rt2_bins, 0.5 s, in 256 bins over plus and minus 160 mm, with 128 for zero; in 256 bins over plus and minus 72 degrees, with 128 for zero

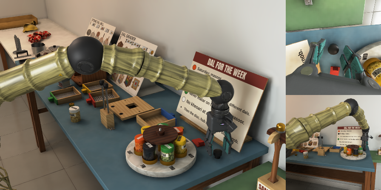R 897 -621 43, -1 0 -100, -94 34 0, 56. Base. Camera 176 -1436 757, 41 81 -41, 88 -47 -4

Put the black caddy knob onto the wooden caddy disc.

0 128 128 117 128 127 128 127 128 128 128
